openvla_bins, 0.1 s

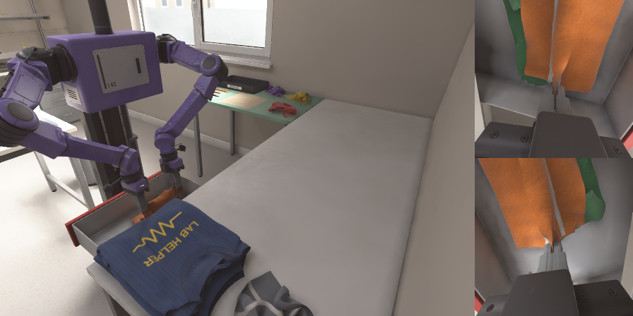R -358 188 999, 14 90 41, 80 14 -58, 3. L -257 112 1128, 14 90 41, -80 -14 58, 6. Base. Camera 1416, 0 -86 -50

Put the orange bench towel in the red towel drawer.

132 134 128 125 129 127 1 132 134 129 126 129 126 10 128 128 128
